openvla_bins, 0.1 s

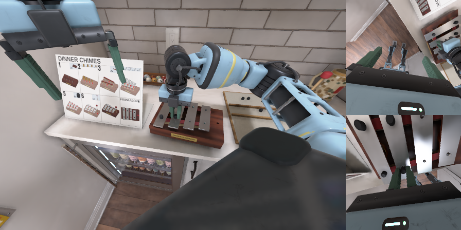R 11 -1 467, 0 71 71, 97 18 -19, 15. L -166 -64 235, 0 71 71, 86 -36 36, 110. Base. Camera 439, 0 -71 -71

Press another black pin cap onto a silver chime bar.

128 129 130 128 128 128 19 128 128 128 128 128 128 255 128 128 128
